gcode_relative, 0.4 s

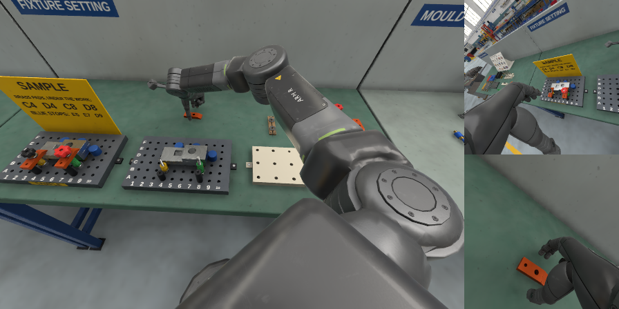R 664 -312 30, 0 0 -100, 69 -72 0, 69, tips 15 5 124, 24 88 126, 6 89 125, -10 41 65, -22 39 59. L 429 165 429, 0 0 -100, -100 0 0, 96, tips 15 12 123, 21 -106 124, 4 -106 125, -13 -107 122, -28 -104 102. Base. Head -38 51. Camera 59 -47 545, 48 -39 -79, -62 -79 1

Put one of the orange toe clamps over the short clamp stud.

T1 G91 G1 X1.2 Y-0.5 Z-7.4 A0.1 B0.0 C-0.2 S64.4
T1 M100 (thumb) 0.0 4.1 0.0
T1 M100 (index) 0.0 -2.2 -0.1
T1 M100 (middle) 0.2 -4.0 -0.1
